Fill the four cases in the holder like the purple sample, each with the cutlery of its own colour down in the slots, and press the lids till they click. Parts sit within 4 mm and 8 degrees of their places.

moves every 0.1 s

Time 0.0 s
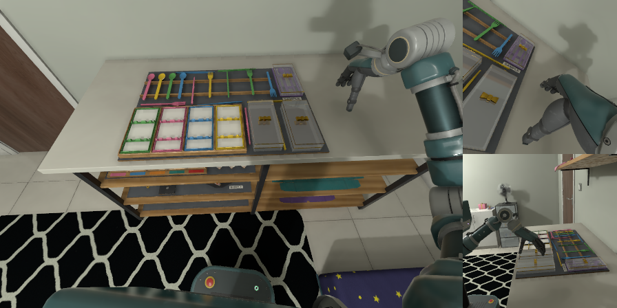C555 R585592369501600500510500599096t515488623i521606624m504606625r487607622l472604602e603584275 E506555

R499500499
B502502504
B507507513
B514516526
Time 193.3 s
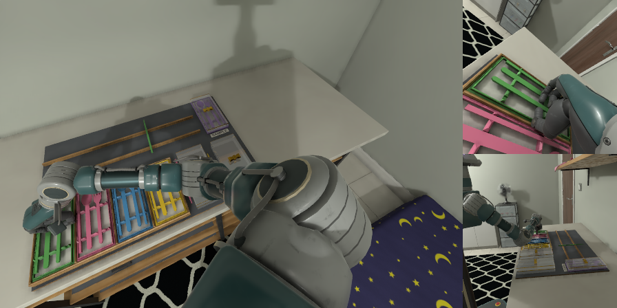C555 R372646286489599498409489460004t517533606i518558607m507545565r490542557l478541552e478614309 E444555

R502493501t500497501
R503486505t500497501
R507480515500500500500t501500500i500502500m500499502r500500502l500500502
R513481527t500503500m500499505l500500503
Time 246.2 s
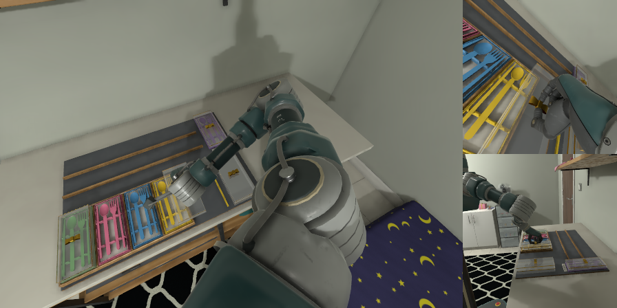C555 R455659322500600501453500588005t518532607i518558608m506544564r490542557l478541552e529582345 E444555

R448498474
R449500474500499500500e448517491
R450501474501499500500e448513489
R453502476501498500500e452510487
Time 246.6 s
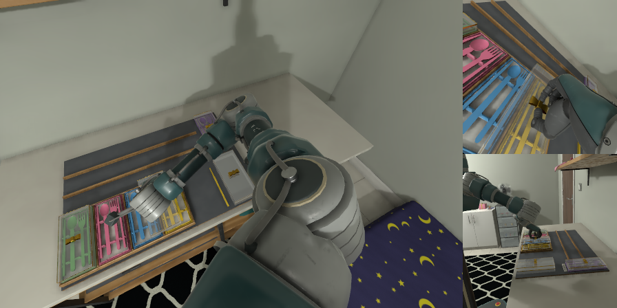C555 R432659311500600500451500587005t518532607i518558608m506544564r490542557l478541552e508590342 E444555

R458503479e460509486
R467504483e470507488
R477505488e479505491
R486505492500499501500e488502495
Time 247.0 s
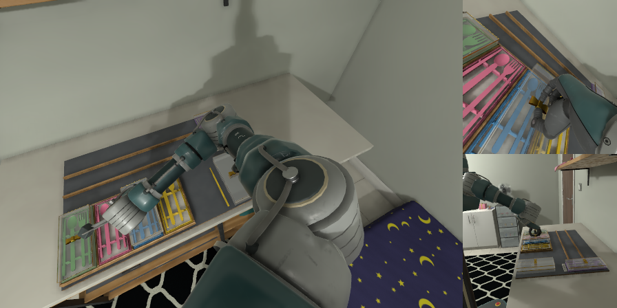C555 R420660305501600501450500587005t518532607i518558608m506544564r490542557l478541552e494594336 E444555

R494503496
hold
hold
hold
R500501499
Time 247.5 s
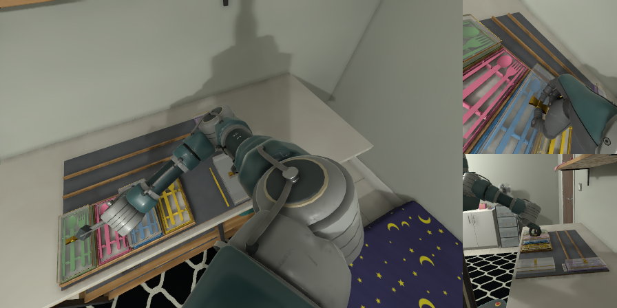C555 R419661305500600500449500586005t518532607i518558608m506544564r490542557l478541552e493594336 E444555

R500504499500501500500
R500510499500503500500
R500513499500503500500t499501498l500501500
R501512499
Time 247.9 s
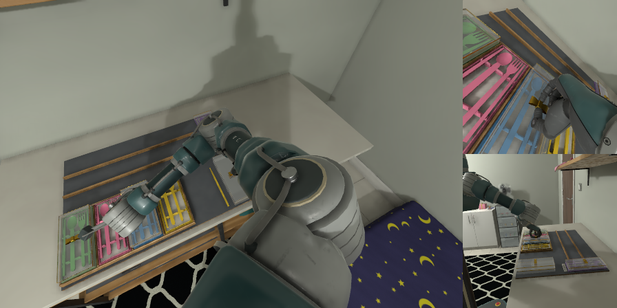C555 R419665305500600500452500588005t518531607i518558608m506544564r490542557l478541552e492596334 E444555

R501509499
R500507499
R500505499
R500505498
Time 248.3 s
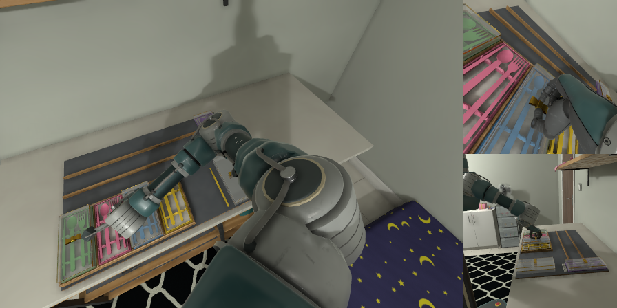C555 R419667305500600500452500588005t518531607i518558608m506544564r490542557l478542552e493597334 E444555

R500504499
R500504499
hold
R501503499
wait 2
R501506499
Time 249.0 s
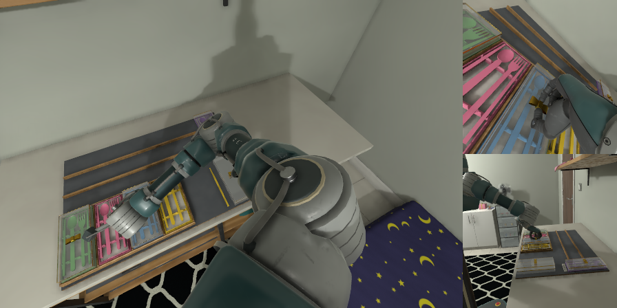C555 R418668305500600500452499588005t518531606i519558608m506544564r490542557l478542552e492598333 E444555

R501509499
R501512499
R501514499
R501516499t500503499r500501500
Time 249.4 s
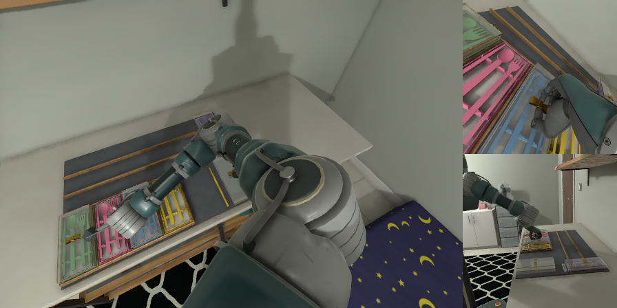C555 R418668306499600501452499588005t518531606i519559607m506544564r490542557l478542552e492599334 E444555

R501516499
R501516499500500498500
hold
R501512500
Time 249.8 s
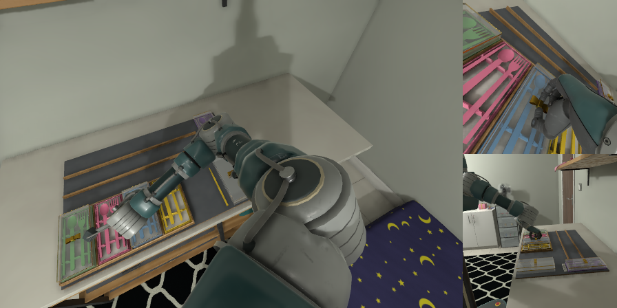C555 R417668306498600501452498588005t517532605i518560606m506544564r490543558l478542552e491599334 E444555

R501508500
R501504500e499496502
R501501500e498495502
hold
